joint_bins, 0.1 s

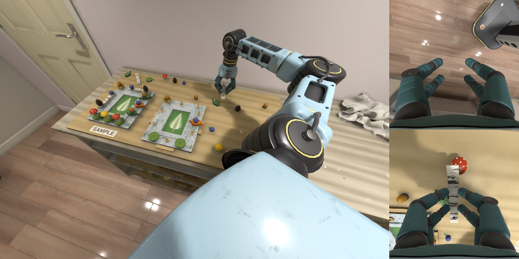R joints 107 94 -104 88 -92 92 -38, 379 -575 927, 0 -1 -100, -85 -52 0, 14, tips 19 -16 130, 19 14 131, -19 14 131, -19 -16 131. L joints 123 105 -108 130 93 -106 66, 311 400 970, 0 0 -100, -78 -63 0, 39, tips 19 27 131, 19 -28 131, -19 -28 131, -19 28 131. Torso joints 651. Base. Head -47 53. Camera 102 -55 1343, 41 -44 -80, -73 -68 0

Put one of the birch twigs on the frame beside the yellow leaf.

126 123 129 132 130 128 112 0 128 128 128 128 128 128 128 128 128 128 128 128 128 128 128 128 128 128 128 90 128 128 128 128 128 128 128 128 128 128 128 128 128 128 128 128 128 128
